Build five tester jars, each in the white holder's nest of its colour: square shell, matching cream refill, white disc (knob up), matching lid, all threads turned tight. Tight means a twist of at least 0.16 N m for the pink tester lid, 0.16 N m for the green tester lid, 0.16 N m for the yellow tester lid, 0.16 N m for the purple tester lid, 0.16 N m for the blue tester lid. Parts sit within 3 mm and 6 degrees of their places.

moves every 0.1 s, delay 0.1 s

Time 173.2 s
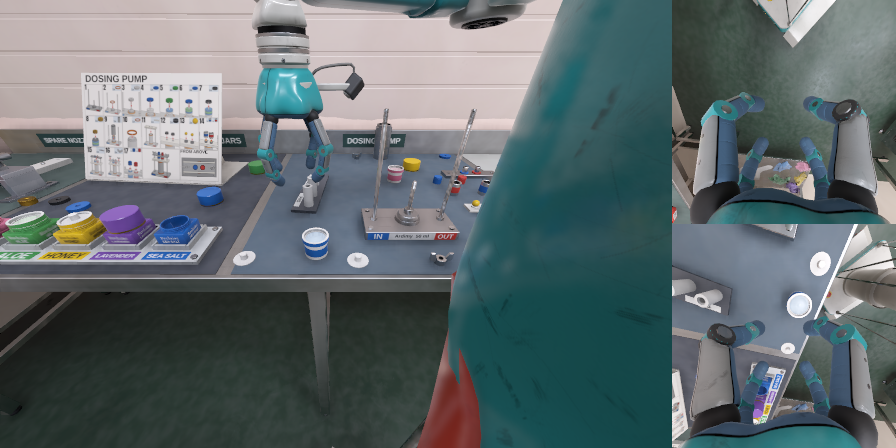C535 R488530331500600500457500410054t500466623i534500623m500533623r467500623e555474359 L418535221500600500581500441060t500536623i536500623m500464623r464500623e390470156 E446534

R518535485500478500500t500499501i501500501m500502501r498500501
R509534493500489500500
R502523497
R500511499t500499500r499500500
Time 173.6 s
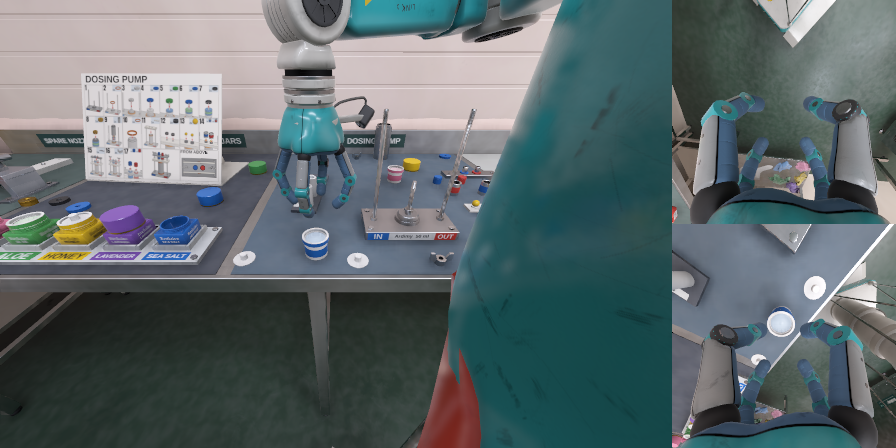C535 R494542326500600500482500402053t500466623i533500623m500533623r467500623e558479359 L418535221500600500581500441060t500536623i536500623m500464623r464500623e390470156 E446534

R500503500
hold
hold
hold
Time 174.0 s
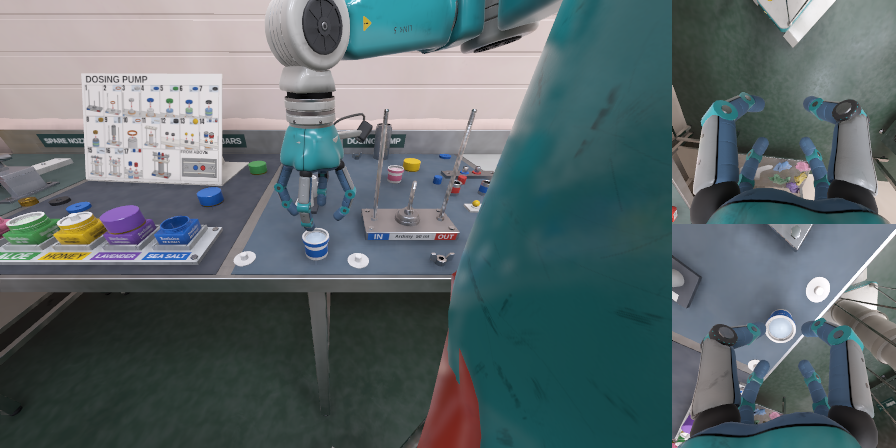C535 R494546326500600500483500402056t500465623i534500623m500534624r466500623e557482359 L418535221500600500581500441060t500536623i536500623m500464623r464500623e391470156 E446534

R501501500500489500500
R500503501500479500500
R500505501500474500500
R499505501500472500500
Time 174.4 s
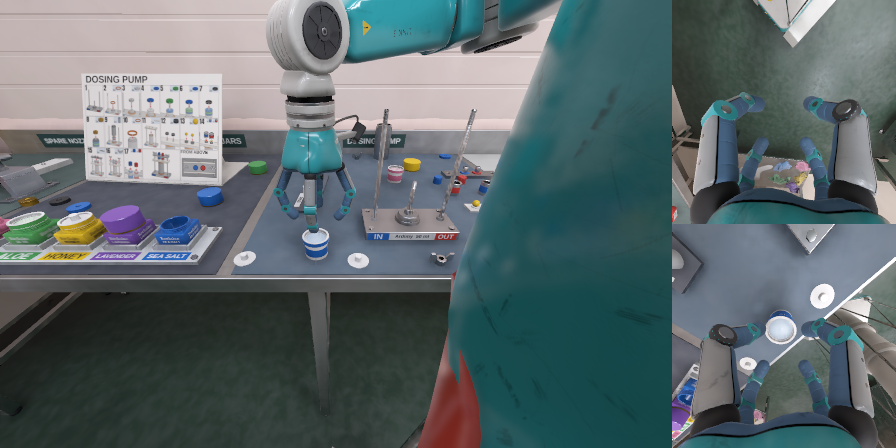C535 R493547326500600500508500400056t500465623i534500623m500534624r466500623e557482358 L418535221500600500581500441060t500536623i536500623m500464623r464500623e391470156 E446534

R500507501501472500500
R500509501501472500500
R500513501500474500500e497502500
R500517501500477500500
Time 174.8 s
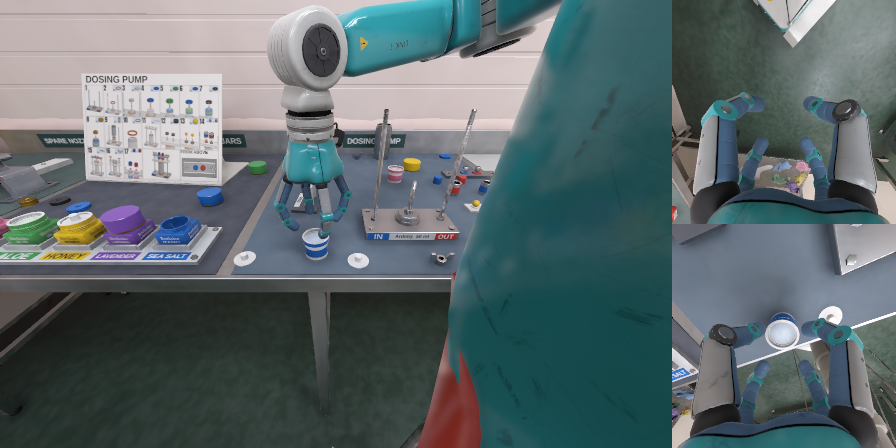C535 R493552327500600500547500412056t500465623i534500623m500534624r466500623e556483358 L418535221500600500581500441060t500536623i536500623m500464623r464500623e390470156 E446534

R500517501500486500500
R500514500
R500508500
hold
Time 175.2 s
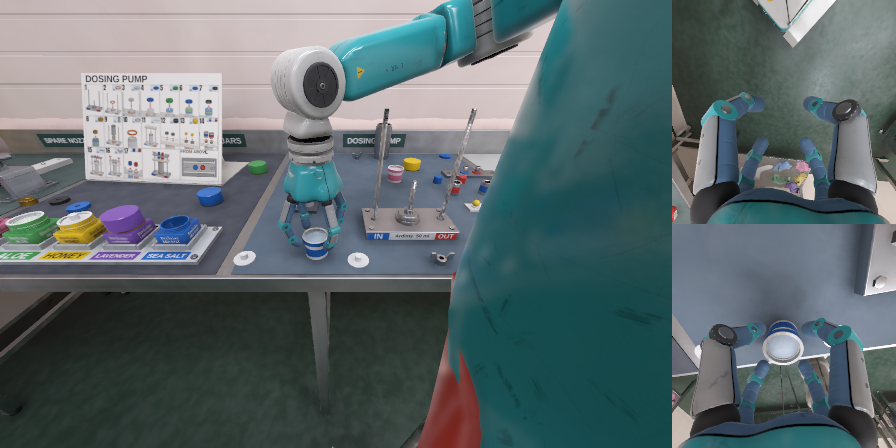C535 R493558327500600500557500418056t500465623i534500623m500534624r466500623e555486358 L418535221500600500581500441060t500536623i536500623m500464623r464500623e391470156 E446534

R501499500
hold
Rt500505500i495500500m500495500r504500500
R500498500500499500500m500494500r505500500
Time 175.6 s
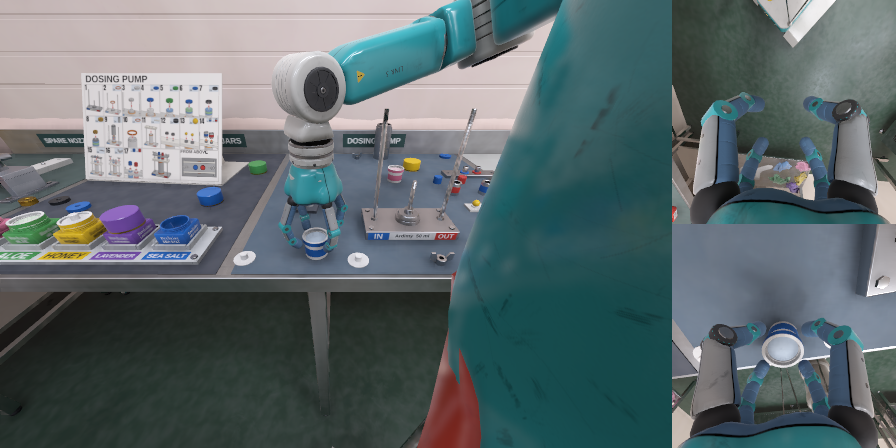C535 R493558327500600500557500418054t500466623i533500623m500534624r467500623e556486358 L418535221500600500581500441060t500536623i536500623m500464623r464500623e391470156 E446534

Rt500506500i494500500m500494500r505500500
R500498500500498500500t500506500i494500500m500494500r505500500
Rt500506500i494500500m500494500r505500500
R500498499500501500500t500501500i494500500m500498500r502500500
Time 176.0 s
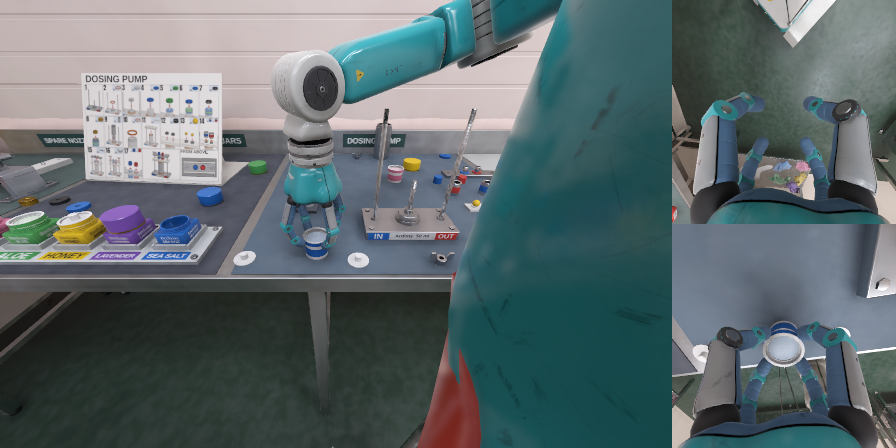C535 R493558327500600500559500419042t500472624i527500624m500528624r471500623e556486358 L418535221500600500581500441060t500536623i536500623m500464623r464500623e391470156 E446534

R500496499500502500500t500503498i495500498m500494497r505500498
R500490499t500507497i490500496m500488495r510500496
R499483500t500509497i489500495m500487495r512500496
R493473501m500489496
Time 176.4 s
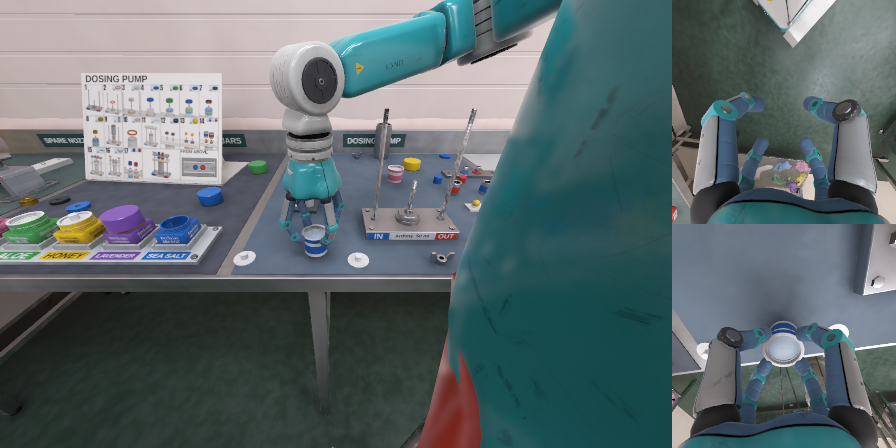C535 R493554327500600500558500418040t500473623i526500623m500527623r472500623e555484358 L418535221500600500581500441060t500536623i536500623m500464623r464500623e391470156 E446534

R483466502i490500496
R466468504
R451475505500501500500
R443480506
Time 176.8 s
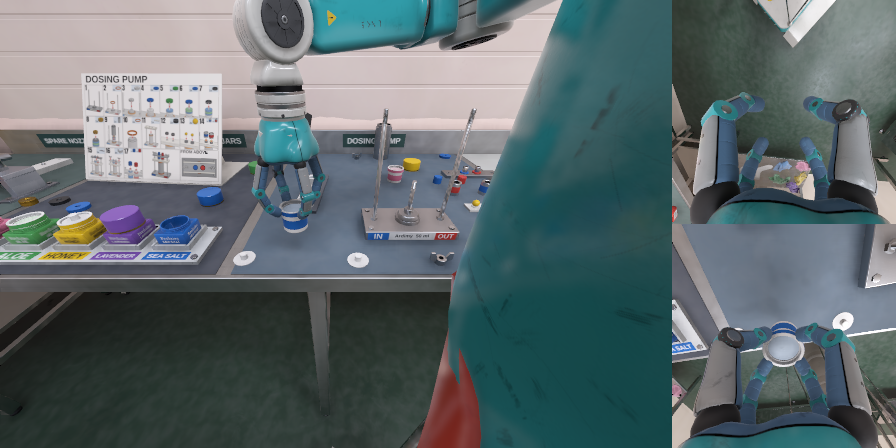C535 R479542329500600500557500418040t500474623i526500623m500527623r472500623e544481359 L418535221500600500581500441060t500536623i536500623m500464623r464500623e390470156 E446534

R441483506
R442485506
R442487507
R441488507
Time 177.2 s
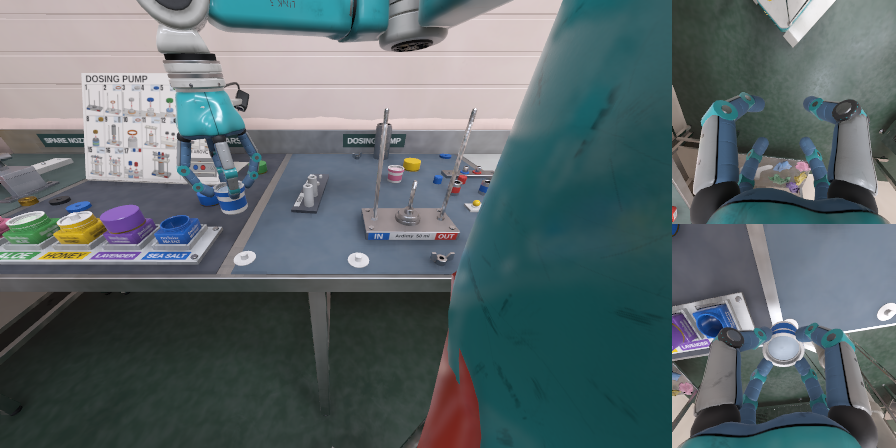C535 R453536332501600500557499418040t500474623i526500623m500527623r472500623e522482354 L418535221500600500581500441060t500536623i536500623m500464623r464500623e390470156 E446534

R441490507
R446498507500500501500
R455508506
R474516504
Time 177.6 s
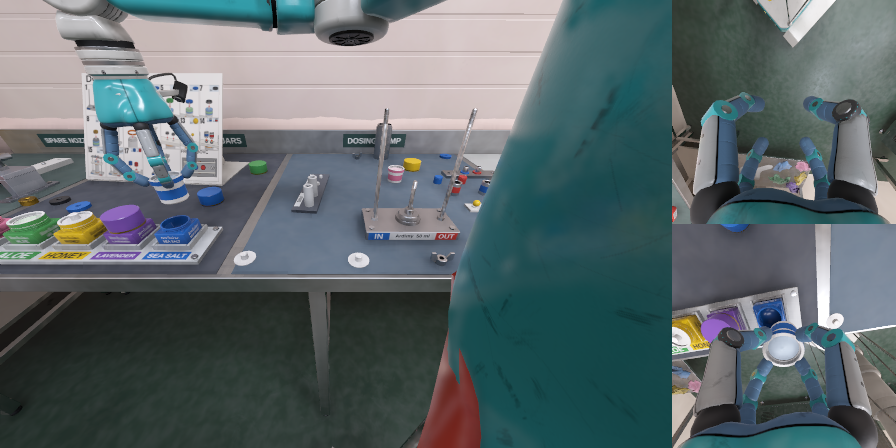C535 R430536334500600499557499418040t500474623i526500623m500527623r472500623e502481343 L418535221500600500581500441060t500536623i536500623m500464623r464500623e391470156 E446534

R491519502
R500514501
R501505500
R501500500
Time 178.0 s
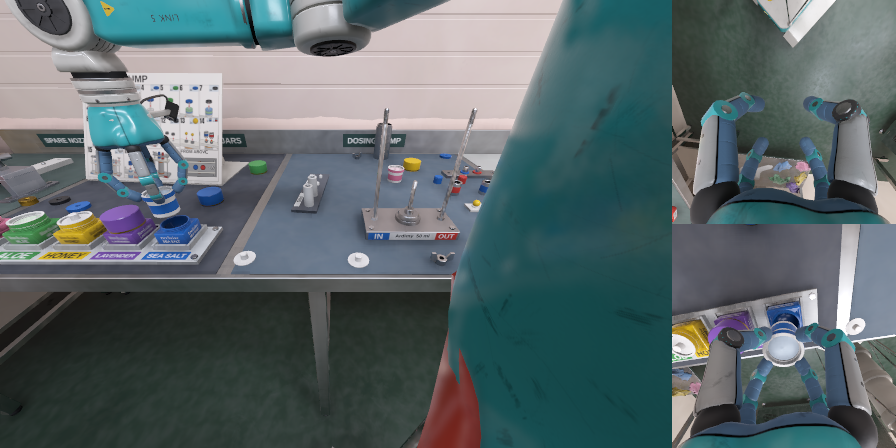C535 R427542335500600500557500418040t500474623i526500623m500527623r472500623e499484341 L418535221500600500581500441060t500536623i536500623m500464623r464500623e390470156 E446534

hold
hold
hold
R503501499
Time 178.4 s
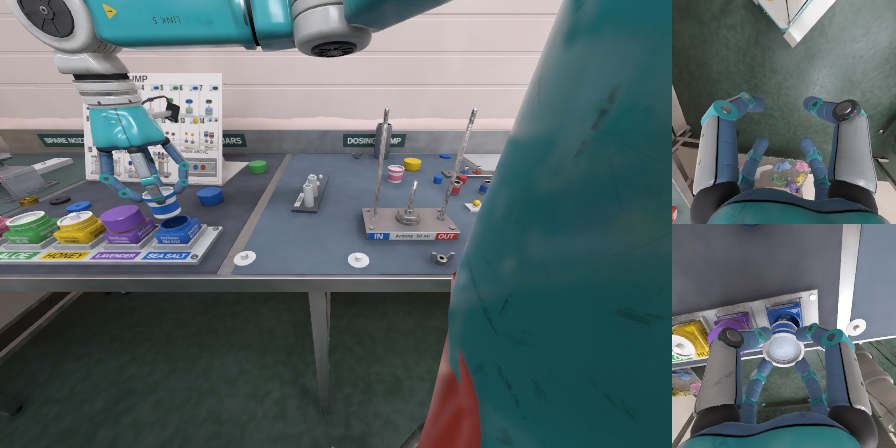C535 R427542335500600500557500418040t500474623i526500623m500527623r472500623e500484341 L418535221500600500581500441060t500536623i536500623m500464623r464500623e391470156 E446534

R504503500
R504505500
R502505499
R501505499
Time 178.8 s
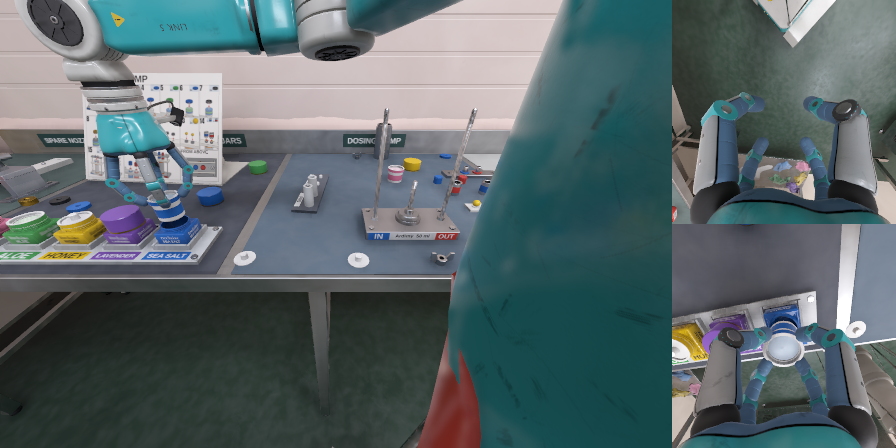C535 R429544335500600500557500418040t500474623i526500623m500527623r472500623e501485341 L418535221500600500581500441060t500536623i536500623m500464623r464500623e391470156 E446534

R501506500
R501511500
R501515499
R501515499
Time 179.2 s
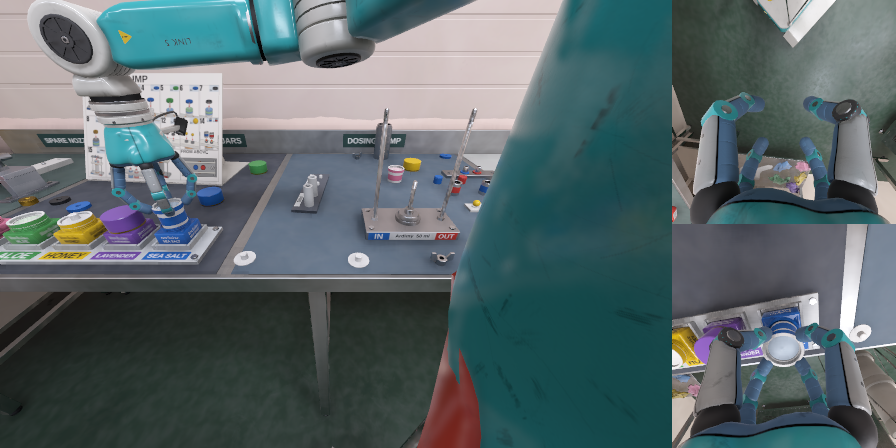C535 R429550335500600500557500418040t500474623i526500623m500527623r472500623e500488341 L418535221500600500581500441060t500536623i536500623m500464623r464500623e391470156 E446534

R501512500
R501508500
R501505499
hold
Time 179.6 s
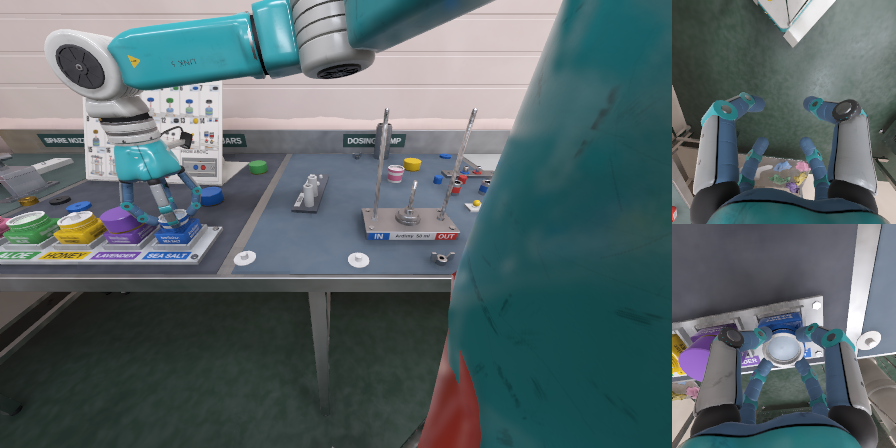C535 R429554335500600500557500418040t500474623i526500623m500527623r472500623e500490340 L418535221500600500581500441060t500536623i536500623m500464623r464500623e391470156 E446534

hold
hold
Rt500504499i495500499m499494499r505500499
R501499500500501500500t500501500i499500500m500499500r501500500
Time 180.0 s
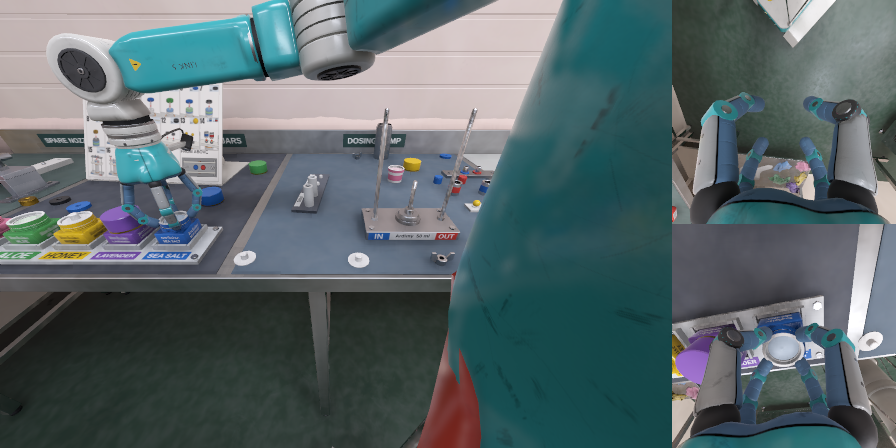C535 R429554335500600500557500418040t500473623i526500623m500527623r472500623e500490340 L418535221500600500581500441060t500536623i536500623m500464623r464500623e391470156 E446534

R501499500500502500500t500499500i501500500m500501500r499500500
R501498500t500497500i503500500m500503500r497500500
R501493500500500500500t500496500i504500500m500504500r496500500
R502488500500498500500t500495500i506500500m500505500r495500500
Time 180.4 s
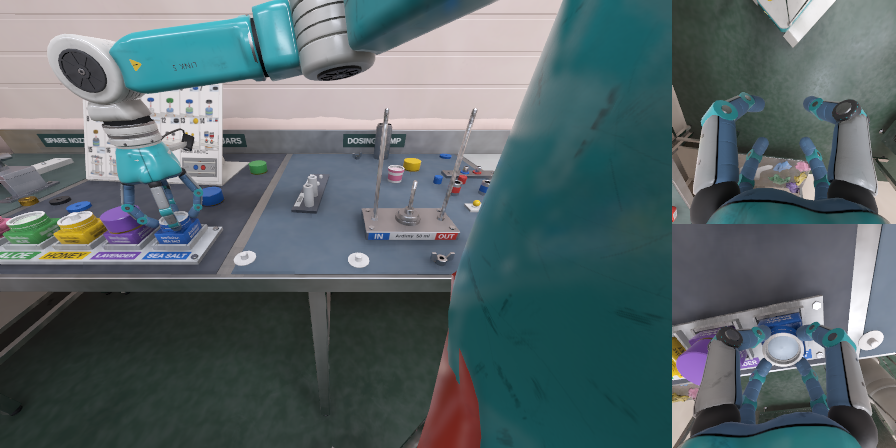C535 R429554335500600500556500417046t500470624i529500623m500530624r469500623e500490340 L418535221500600500581500441060t500536623i536500623m500464623r464500623e391470156 E446534

R512482505r497500500
R525479512500500500500r499500500
R541482521500502500500
R553487526500503500500
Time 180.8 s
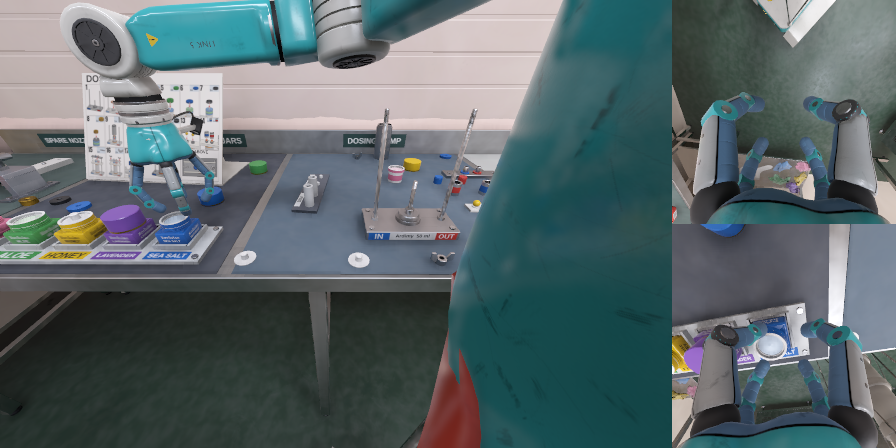C535 R438547340500600500556500417053t500467624i533500624m500533624r466500624e510486348 L418535221500600500581500441060t500536623i536500623m500464623r464500623e391470156 E446534

R560491528
R561494528500502500500
R561496527500503500500
R561496527500503500500
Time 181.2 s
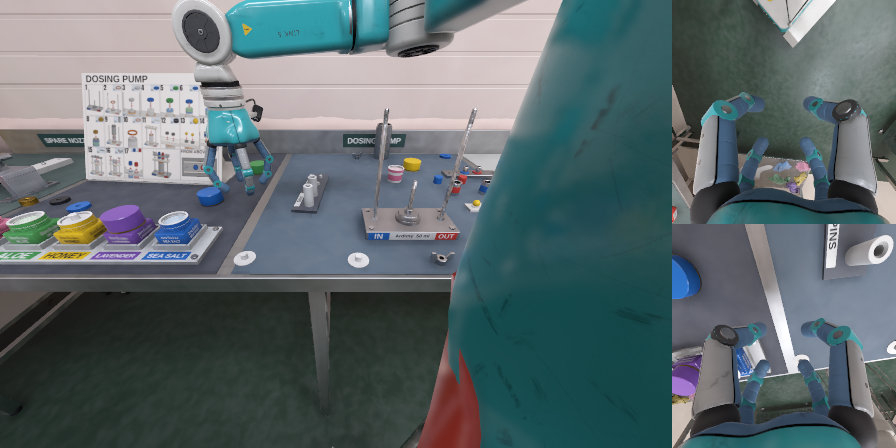C535 R464544353499600500553500415054t500467624i533500624m500534624r466500624e536482358 L418535221500600500581500441060t500536623i536500623m500464623r464500623e391470156 E446534

R562497526500502499500
R561497525500502499500
R561497524500503500500
R562497524500503500500
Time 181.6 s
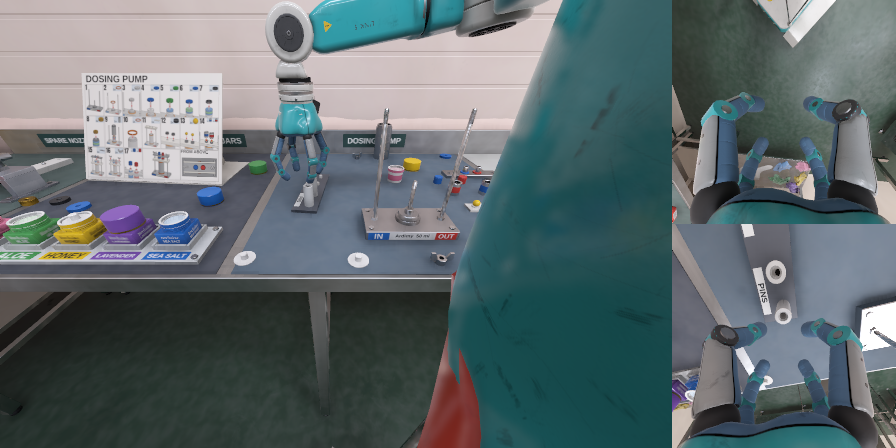C535 R490543364500600500550500413054t500467624i533500624m500534624r466500624e561475359 L418535221500600500581500441060t500536623i536500623m500464623r464500623e391470156 E446534

R563497524500502500500
R562497523500502500500
R562497521500503500500
R563497521
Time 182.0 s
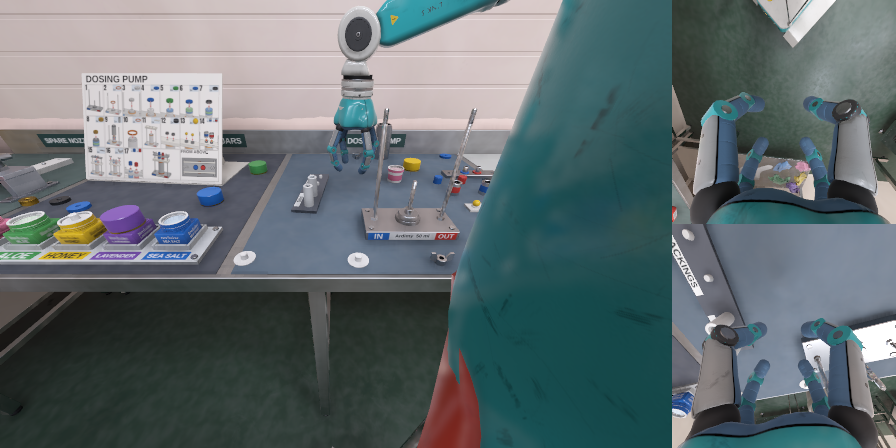C535 R517543374499600500546500411054t500467624i533500624m500534624r466500624e581462352 L418535221500600500581500441060t500536623i536500623m500464623r464500623e391470156 E446534

R564497521500502499500
R564497520500503499500
R564497519500503500500
R563497518500502500500
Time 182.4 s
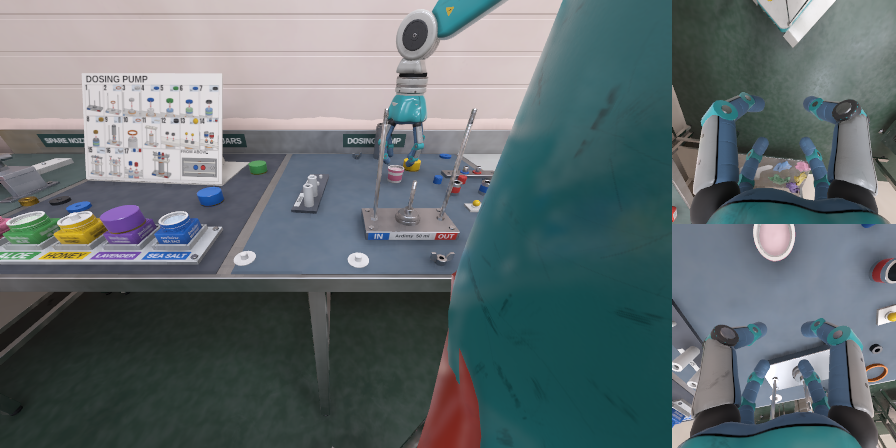C535 R544542383500600500543500410054t500467624i533500624m500534624r466500624e591449344 L418535221500600500581500441060t500536623i536500623m500464623r464500623e390470156 E446534

R564497517500502500500
R564497517500502500500
R565497516500502500500
R565498515500502500500
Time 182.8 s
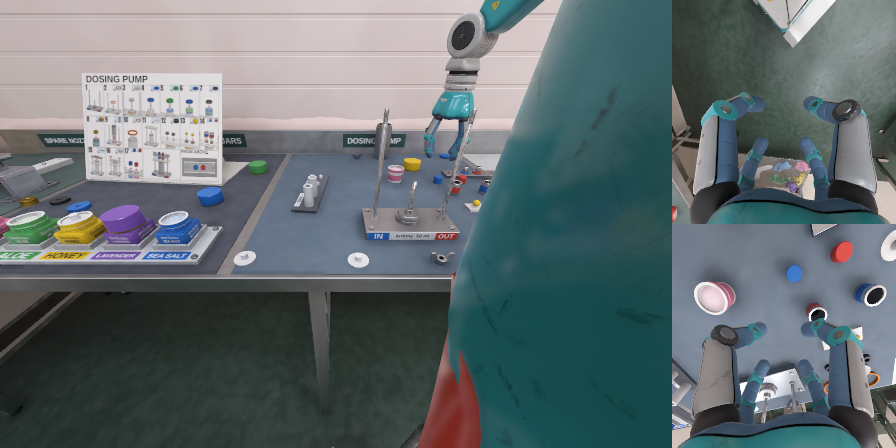C535 R568541389499600500540500408054t500467624i533500624m500534624r466500624e593443339 L418535221500600500581500441060t500536623i536500623m500464623r464500623e390470156 E446534

R565498514500502499500
R565498514500502499500
R564501513500502500500
R561506512500502500500
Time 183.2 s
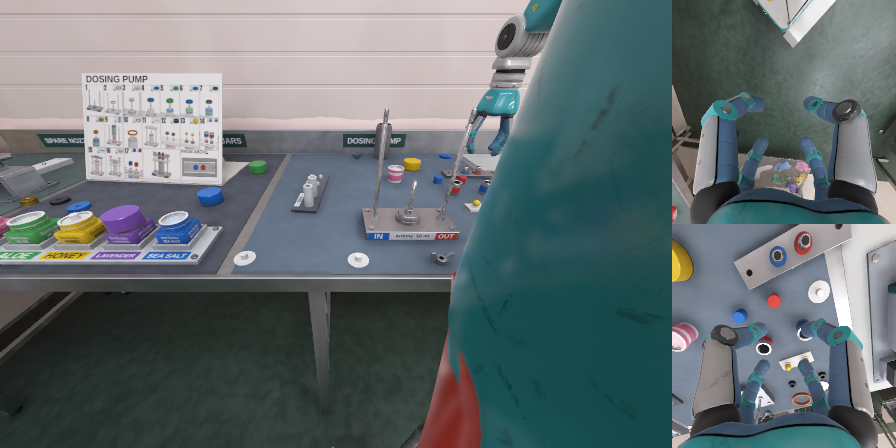C535 R600541397500600500536500407054t500467624i533500624m500534624r466500624e595444339 L418535221500600500581500441060t500536623i536500623m500464623r464500623e390470156 E446534

R545515508
R525521505500501500500
R511517502
R504509500
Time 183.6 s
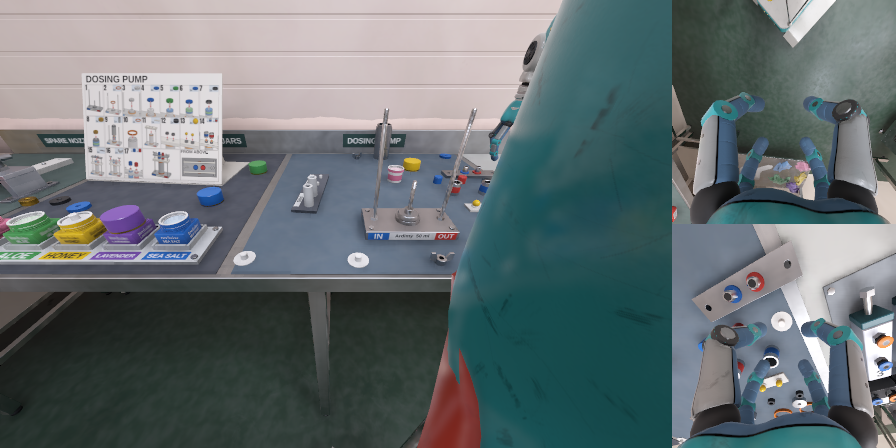C535 R613548399500600499534500406054t500467624i533500624m500534624r466500624e594454343 L418535221500600500581500441060t500536623i536500623m500464623r464500623e390470156 E446534

hold
R500500499
hold
hold
R498504500t500505500i495500500m500494500r505500500
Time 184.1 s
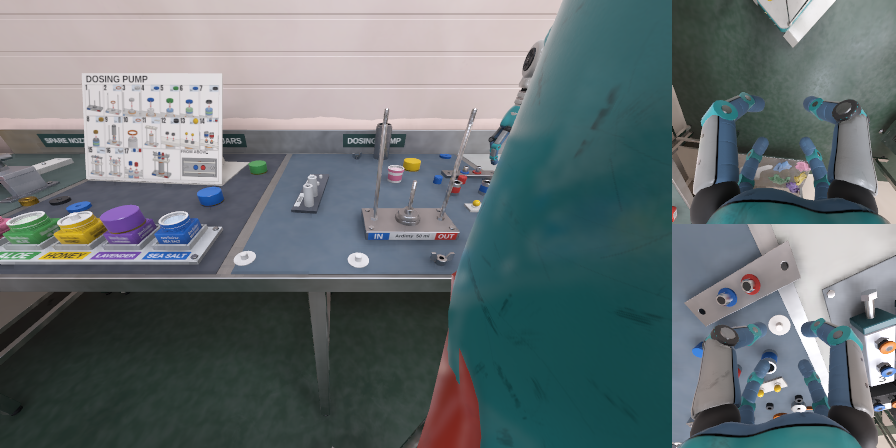C535 R613550399500600500534500406054t500467624i533500624m500534624r466500624e594454343 L418535221500600500581500441060t500536623i536500623m500464623r464500623e390470156 E446534

R496508500t500513500i487500500m500487500r513500500
R495511500t500513500i487500500m500487500r513500500
R496512500t500509499i490500499m500490499r510500499
R497512500t500505498i492500497m500492497r508500497
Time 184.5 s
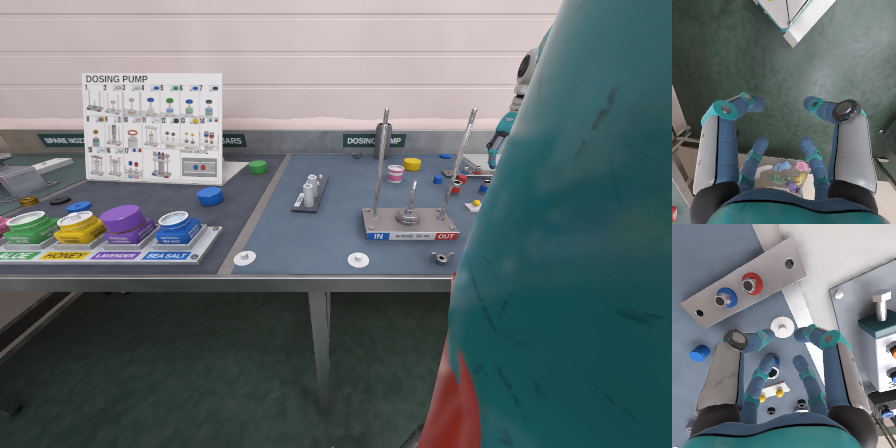C535 R612553399500600500534500406030t500479624i523500624m500523624r477500624e594456344 L418535221500600500581500441060t500536623i536500623m500464623r464500623e390470156 E446534

R499511500t500504500i496500500m500495500r504500500
R500512499t500502499i497500499m500496499r503500499
R500512499t500505498i493500497m500493497r507500497
R500512500t500501500i499500500m500499500r501500500
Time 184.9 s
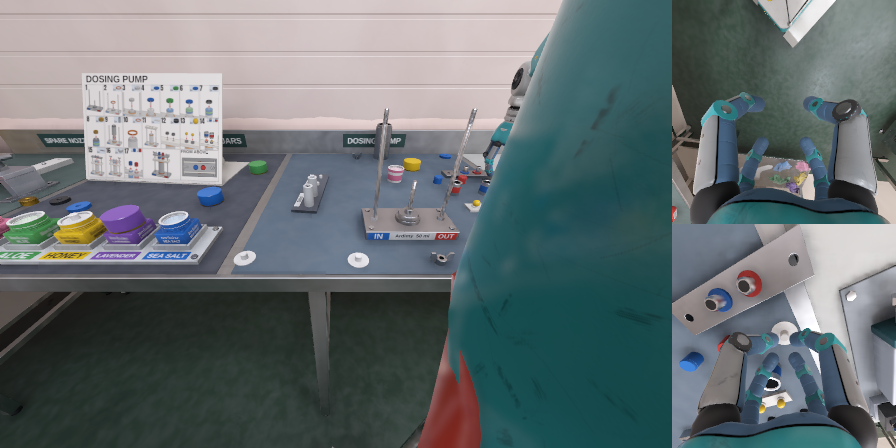C535 R611560399500600500534500406018t500484622i516500622m500515622r484500622e593461345 L418535221500600500581500441060t500536623i536500623m500464623r464500623e390470156 E446534

R500512500t500503500i496500499m500496499r504500499e495510505
R500511500t500504499i494500498m500494498r506500498
R500510500t500498501i502500501m500503501r498500501
R502507499i504500502m500505502r496500502
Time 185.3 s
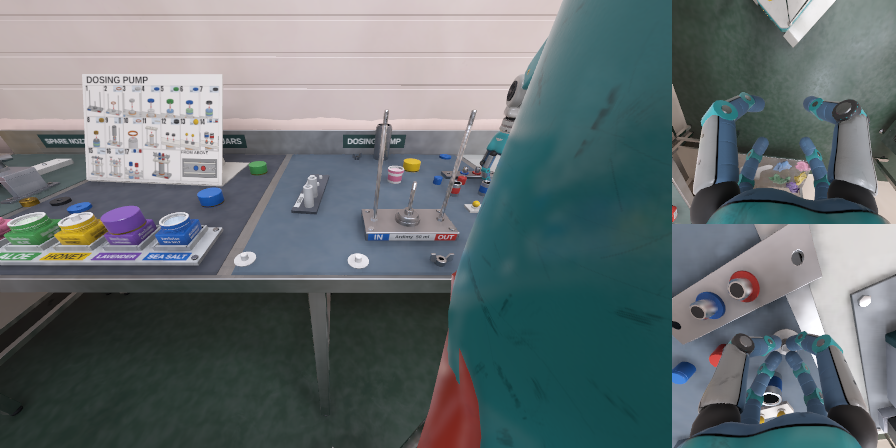C535 R611565399500600500534500406010t500487621i511500620m500511621r488500620e592465347 L418535221500600500581500441060t500536623i536500623m500464623r464500623e390470156 E446534

Ri506500503m500507503
R500499500m500503501
Ri501500501m500502501
Ri501500501
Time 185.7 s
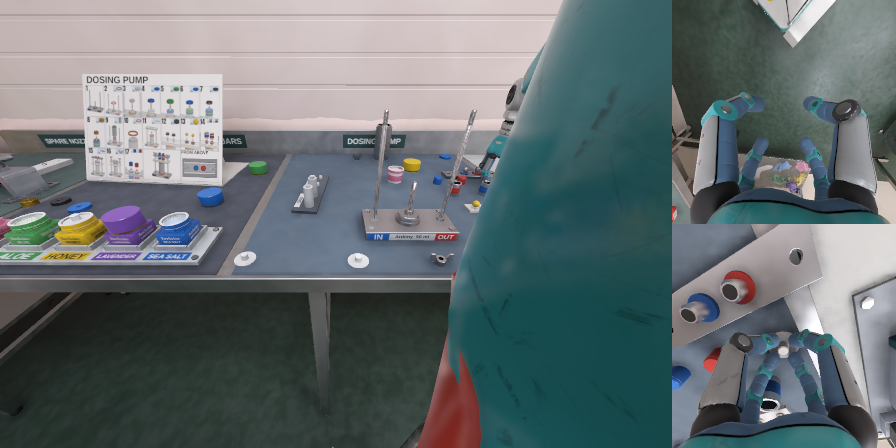C535 R611566399500600500534500406019t500484623i516500623m500516623r484500623e592466347 L418535221500600500581500441060t500536623i536500623m500464623r464500623e390470156 E446534

hold
hold
R500499500500499500500t500505500i495500500m500496500r504500500
hold
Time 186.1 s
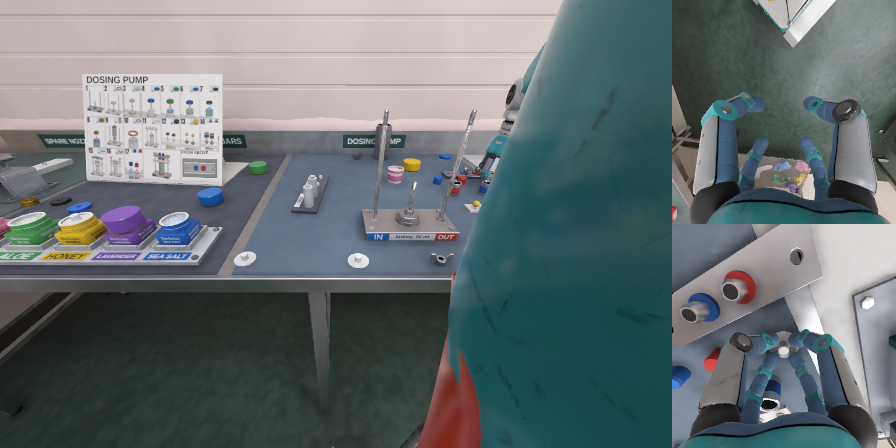C535 R611566399500600500535500406018t500484623i515500623m500516623r484500623e592466347 L418535221500600500581500441060t500536623i536500623m500464623r464500623e390470156 E446534

R500499500500498500500t500505500i495500500m500495500r504500500
Rt500505500i495500500m500495500r504500500
R501498500500500500500t500505500i495500500m500495500r504500500
R501496500500502500500t500501499i498500499m500498499r502500499
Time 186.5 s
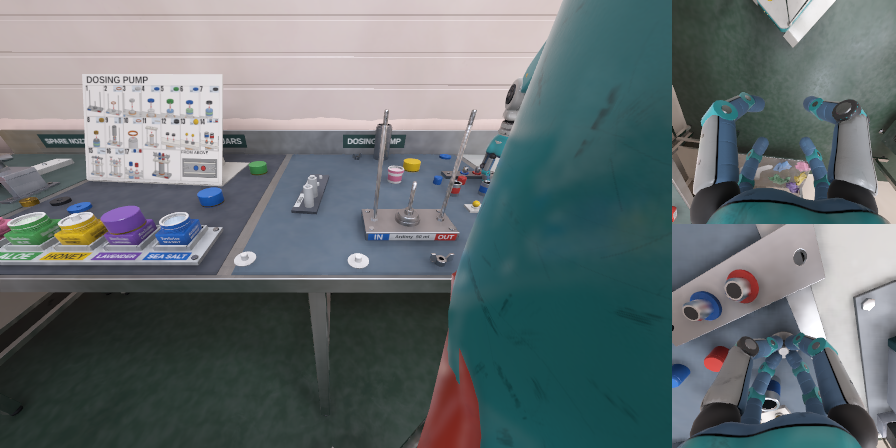C535 R611566399500600500536500407009t500489624i511500624m500512624r488500624e592466347 L418535221500600500581500441060t500536623i536500623m500464623r464500623e390470156 E446534

R500491500t500504497i493500496m500493496r507500496
R499483499t500508495i488500493m500488493r511500493
R494472498t500509495i487500492m500487492r513500493
R485465497
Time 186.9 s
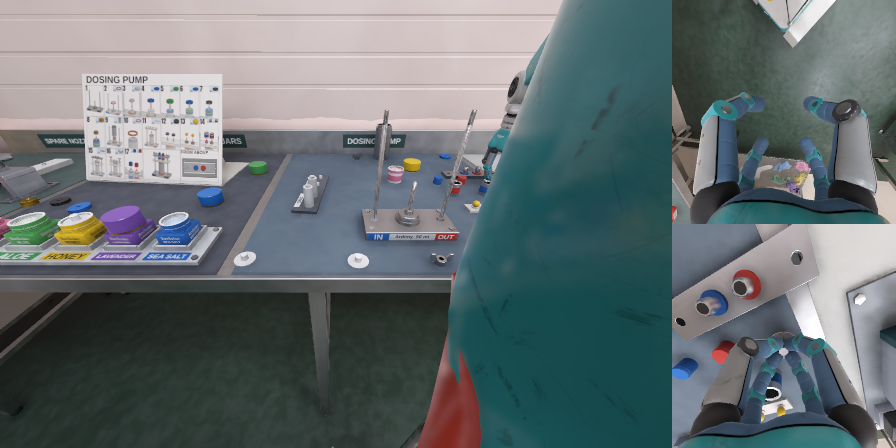C535 R611561399500600500535500406007t500490623i510500623m500511623r489500622e592463346 L418535221500600500581500441060t500536623i536500623m500464623r464500623e390470156 E446534

R466470493m500488493
R448479489
R439486487
R437489486
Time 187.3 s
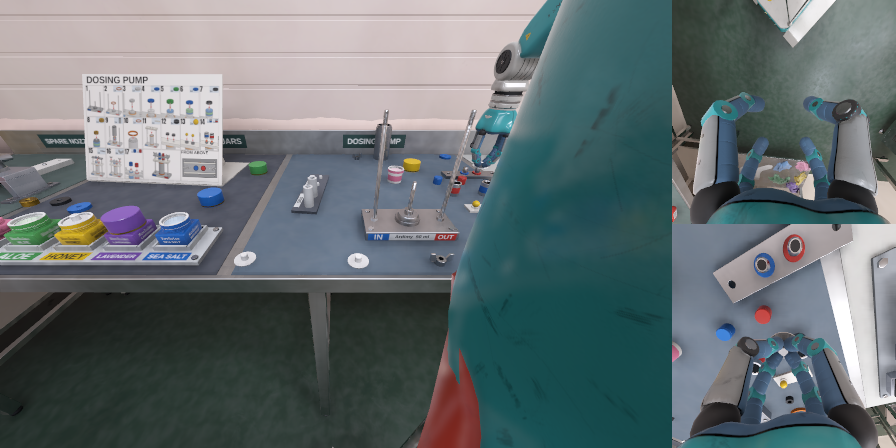C535 R590549395500600500535500406007t500490623i509500623m500510622r489500622e594448341 L418535221500600500581500441060t500536623i536500623m500464623r464500623e390470156 E446534

R437491486
R438493485
R437493484500501501500
R439493483
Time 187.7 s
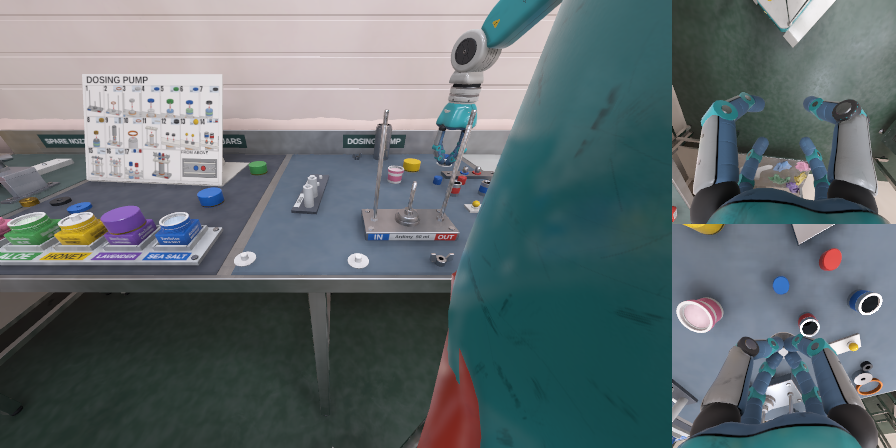C535 R563546388500600500535500406007t500490623i509500623m500510622r489500622e593447341 L418535221500600500581500441060t500536623i536500623m500464623r464500623e390470156 E446534

R438493483
R438493482
R439493481
R439493481
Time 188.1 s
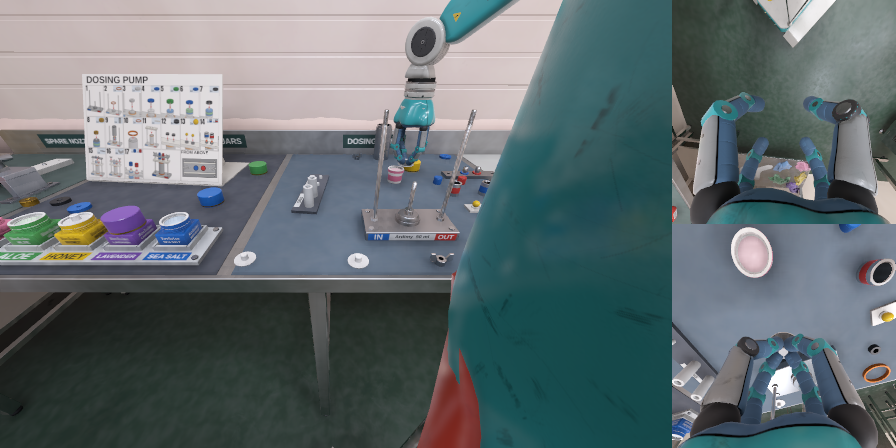C535 R536544381500600500535500406007t500490623i509500623m500510622r489500622e588453346 L418535221500600500581500441060t500536623i536500623m500464623r464500623e390470156 E446534

R439493480
R439493479
R440493478e464520518
R440493477e458520517
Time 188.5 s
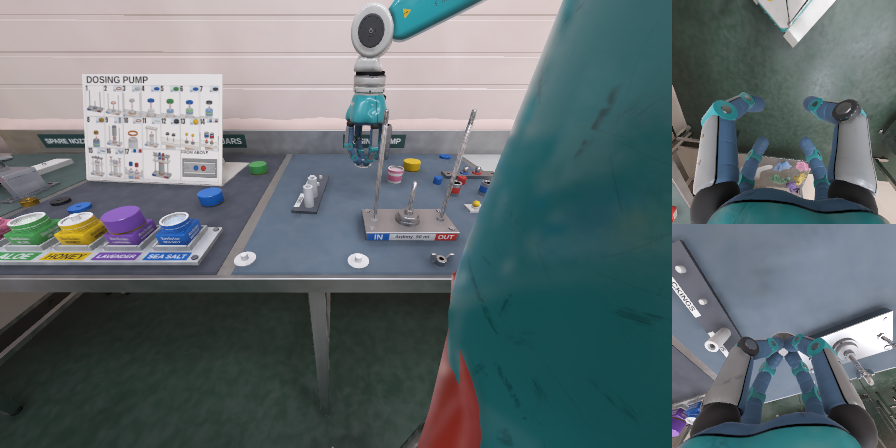C535 R510541372500600500535500406007t500490623i509500623m500510622r489500622e576462354 L418535221500600500581500441060t500536623i536500623m500464623r464500623e390470156 E446534

R440493477e454522515
R440493476e452521512
R440493475e448517508
R441493475
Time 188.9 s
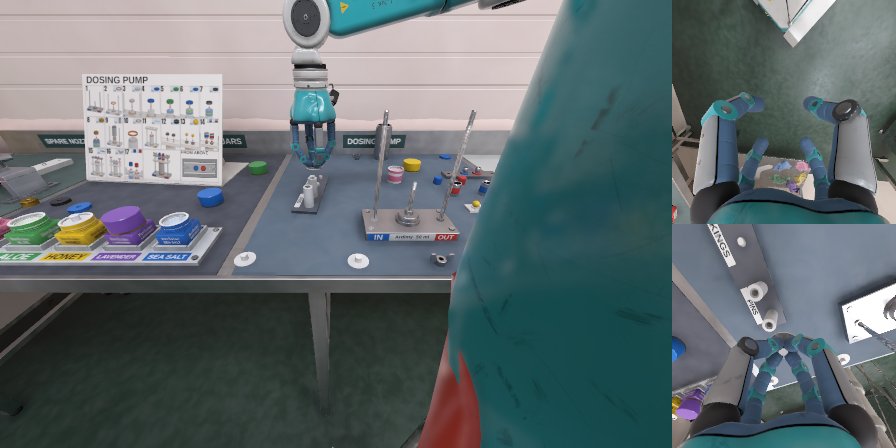C535 R484538361500600500535500406007t500490623i509500623m500510622r489500622e555471359 L418535221500600500581500441060t500536623i536500623m500464623r464500623e390470156 E446534

R441493474
R442495473
R442496472
R443497472
